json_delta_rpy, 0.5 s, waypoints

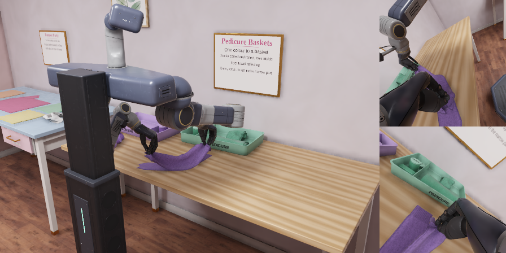R 600 38 103, 5 3 -100, 100 -2 5, 0, tips 13 40 125, 24 48 125, 4 51 126, -12 47 121, -28 49 109. L 340 178 105, 1 -7 -100, -55 83 -6, 0, tips 13 -42 124, 23 -43 123, 4 -51 128, -13 -46 122, -28 -48 109. Base. Camera -741 -921 751, 74 59 -32, 61 -79 -2

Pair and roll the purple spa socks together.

{"right": {"position": {"x": 12.9, "y": 22.5, "z": -39.6}, "rotation": {"roll": 0.1, "pitch": -0.5, "yaw": -0.3}, "thumb": {"thumb_x": 4.8, "thumb_y": 24.4, "thumb_z": -10.4}, "index": {"index_x": -4.9, "index_y": -12.0, "index_z": -5.1}, "middle": {"middle_x": 0.9, "middle_y": -8.6, "middle_z": -4.2}, "ring": {"ring_x": 0.0, "ring_y": -0.1, "ring_z": 0.0}, "little": {"little_x": 0.1, "little_y": 0.0, "little_z": 0.0}}, "left": {"position": {"x": 12.6, "y": 23.3, "z": -40.4}, "rotation": {"roll": 0.0, "pitch": -0.1, "yaw": 0.0}, "thumb": {"thumb_x": 4.4, "thumb_y": -22.3, "thumb_z": -9.6}, "index": {"index_x": -3.6, "index_y": 6.7, "index_z": -3.7}, "middle": {"middle_x": 0.9, "middle_y": 10.3, "middle_z": -5.5}, "ring": {"ring_x": 0.0, "ring_y": 0.1, "ring_z": 0.0}, "little": {"little_x": 0.1, "little_y": 0.0, "little_z": 0.0}}, "base": {"forward": -0.1, "left": 0.0, "turn_left": 0.0}}
